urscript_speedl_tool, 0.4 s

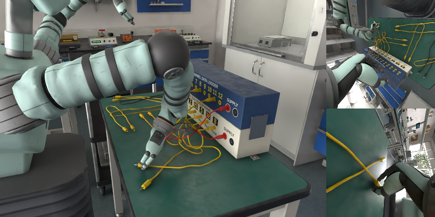R -57 446 607, -42 90 14, -30 1 -95, 8, tips 13 24 104, 13 54 105, 5 36 62. L -136 56 1101, 51 71 48, -31 -37 87, 8, tips 12 -25 104, 13 -54 105, 6 -37 63. Base. Camera 458, 0 39 92, 100 1 0

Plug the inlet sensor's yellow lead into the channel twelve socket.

speedl(in_tool([0.001, 0.000, 0.005, 0.00, 0.00, 0.00]), a=5) # right
rq_move(240) # right
set_thumb([0.000, 0.011, -0.002]) # right
set_index([0.000, -0.008, -0.003]) # right
set_middle([0.000, 0.000, -0.003]) # right
speedl(in_tool([0.000, 0.000, -0.001, 0.00, 0.00, 0.00]), a=5) # left
rq_move(229) # left
set_thumb([0.000, 0.000, 0.000]) # left
set_index([0.000, 0.000, 0.000]) # left
set_middle([0.000, 0.000, 0.000]) # left
set_base([0.000, 0.000, 0.000])
